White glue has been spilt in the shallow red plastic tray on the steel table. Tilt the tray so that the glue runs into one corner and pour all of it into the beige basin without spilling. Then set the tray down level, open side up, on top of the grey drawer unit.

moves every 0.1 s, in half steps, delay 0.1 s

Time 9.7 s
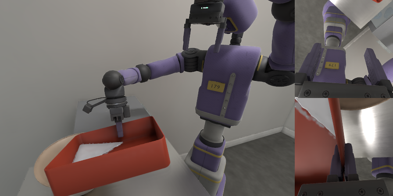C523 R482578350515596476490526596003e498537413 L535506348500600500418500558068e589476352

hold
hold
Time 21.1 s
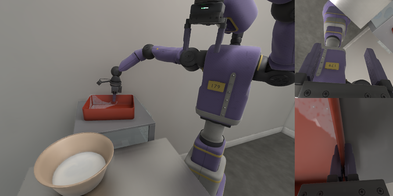C523 R453595458489599499488500599003e506517458 L535506348500600500418500558068e589477352

R503498499499500502540
R503496499499500502540
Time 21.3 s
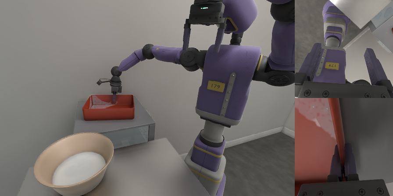C523 R453595458489599499488500599005e506517458 L535506348500600500418500558068e589477352

R504488500499500502535
R504478500500500500534
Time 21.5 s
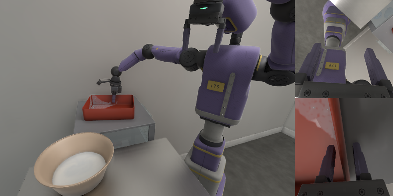C523 R452595457488599498488500599034e506517458 L535506348500600500418500558068e589477352

R504460500
R504444500
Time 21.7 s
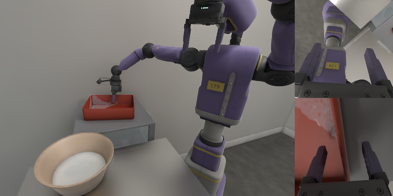C523 R452593457488599498488500599063e506515458 L535506348500600500418500558068e589476351

R504432500
R504428500
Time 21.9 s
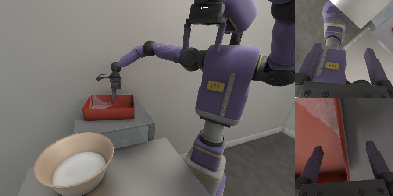C523 R452587457488599499488500599068e508512459 L535506348500600500418500558068e589476351

R504436501
R504452501
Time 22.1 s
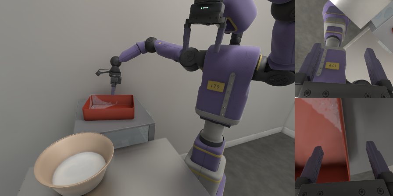C523 R452579457488599499488500599068e510507460 L535506348500600500418500558068e589476351

R504474500
R504492500
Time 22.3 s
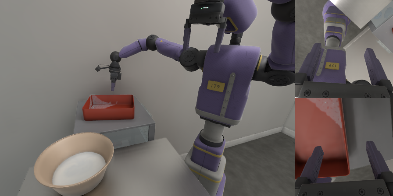C523 R452573457488599499488500599068e511505461 L535506348500600500418500558068e589476352

hold
hold
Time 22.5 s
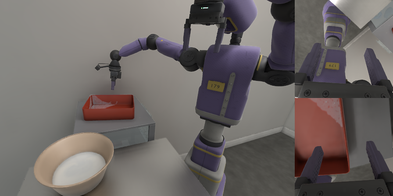C523 R452572457488599499488500599068e511504461 L535506348500600500418500558068e589476352

hold
hold
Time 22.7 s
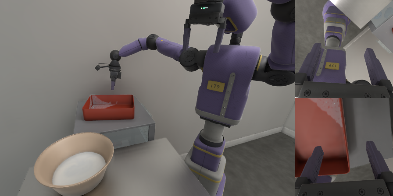C523 R452572457489599498488500599068e511504461 L535506348500600500418500558068e589476352

hold
R503500499
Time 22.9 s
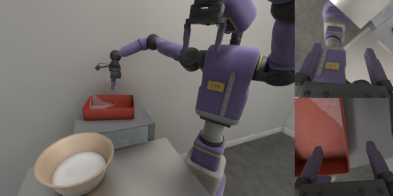C523 R452572457488599498488500599068e511504461 L535506348500600500418500558068e589476351

hold
hold
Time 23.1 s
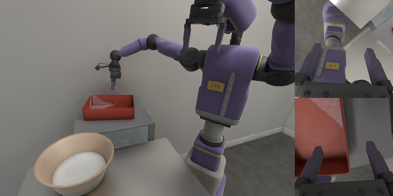C523 R452572457488599498488500599068e511505461 L535506348500600500418500558068e589476352

hold
hold
